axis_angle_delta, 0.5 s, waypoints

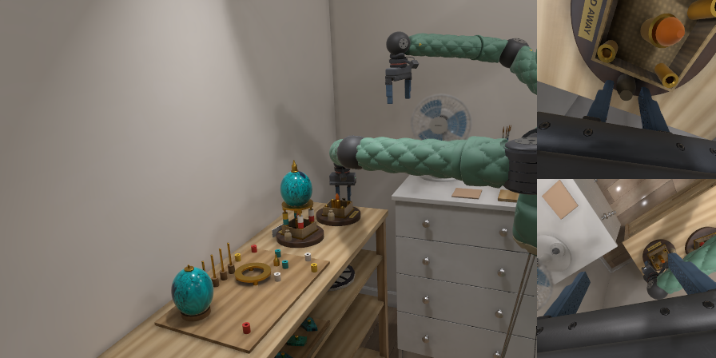R 727 -145 1329, 0 0 -100, 0 100 0, 110. L 972 -70 877, 0 0 -100, 88 48 0, 36. Base. Camera -373 1497 1644, 73 -62 -30, -67 -74 -9

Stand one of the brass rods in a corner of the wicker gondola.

right position: -0.1 0.0 0.0; rotation: -0.91 -0.41 -0.05 0.1
left position: -4.1 4.6 9.7; rotation: 0.34 0.88 0.34 0.1
base: 0.0 0.0 0.0
